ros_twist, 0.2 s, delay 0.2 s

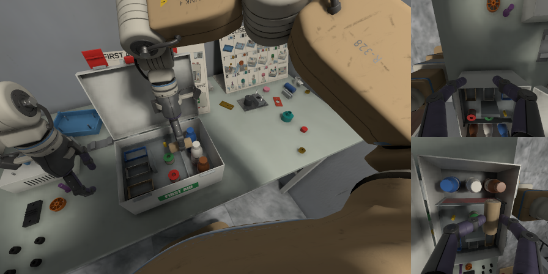R 389 -63 180, -20 -1 -98, -98 1 20, 23, tips 0 4 141, 0 43 146. L 357 180 173, 0 0 -100, 100 0 0, 49, tips 0 33 146, 0 -32 146. Base. Camera 88 -27 565, 56 -23 -79, -38 -92 0

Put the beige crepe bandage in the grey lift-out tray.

right_twist: {linear: {x: 0.000, y: -0.004, z: 0.000}, angular: {x: 0.00, y: 0.00, z: 0.00}}
right_gripper: {position: 0.008}
right_thumb: {thumb_x: 0.000, thumb_y: 0.000, thumb_z: 0.000}
right_index: {index_x: 0.000, index_y: 0.000, index_z: 0.000}
left_twist: {linear: {x: 0.000, y: -0.004, z: 0.001}, angular: {x: 0.00, y: 0.00, z: 0.00}}
left_gripper: {position: 0.049}
left_thumb: {thumb_x: 0.000, thumb_y: 0.000, thumb_z: 0.000}
left_index: {index_x: 0.000, index_y: 0.000, index_z: 0.000}
cmd_vel: {linear: {x: -0.050, y: 0.205}, angular: {z: 0.01}}
